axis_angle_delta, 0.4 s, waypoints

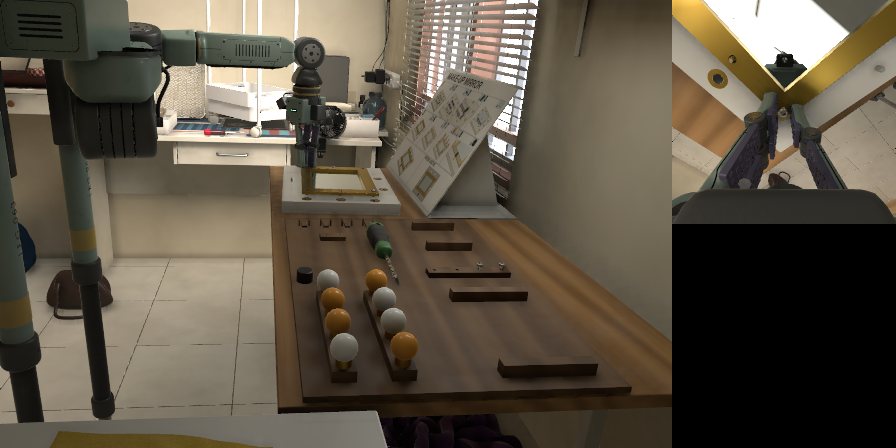R 516 460 55, 0 0 -100, -66 -75 0, 13. Base. Camera 492 -881 366, 7 94 -33, 100 -6 5

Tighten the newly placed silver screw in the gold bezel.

position: 0.0 0.0 -0.1; rotation: -0.01 0.00 1.00 36.8; gripper: 0.0
base: 0.0 0.0 0.0
